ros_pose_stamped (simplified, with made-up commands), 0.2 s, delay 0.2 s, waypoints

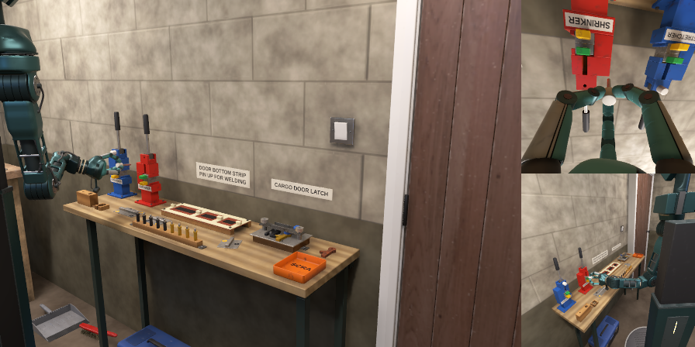R 149 506 193, 45 89 -11, -79 45 41, 15, tips 0 -14 152, 14 8 152, -15 9 152. Base. Camera 907 -1239 577, -8 97 -23, 100 8 -1
pose: {position: {x: 0.1491, y: 0.5057, z: 0.1926}, orientation: {x: -0.249, y: 0.703, z: 0.462, w: 0.480}}
gripper: {position: 0.0146}
thumb: {thumb_x: 0.0000, thumb_y: -0.0135, thumb_z: 0.1517}
index: {index_x: 0.0137, index_y: 0.0079, index_z: 0.1517}
middle: {middle_x: -0.0151, middle_y: 0.0087, middle_z: 0.1517}
base: {forward: 0.0000, left: 0.0000, turn_left: 0.000}

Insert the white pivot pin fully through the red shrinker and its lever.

pose: {position: {x: 0.1681, y: 0.5002, z: 0.1994}, orientation: {x: -0.186, y: 0.694, z: 0.478, w: 0.505}}
gripper: {position: 0.0157}
thumb: {thumb_x: 0.0000, thumb_y: 0.0096, thumb_z: 0.1376}
index: {index_x: -0.0183, index_y: -0.0071, index_z: 0.1287}
middle: {middle_x: 0.0159, middle_y: -0.0087, middle_z: 0.1284}
base: {forward: -0.0002, left: 0.0000, turn_left: -0.001}
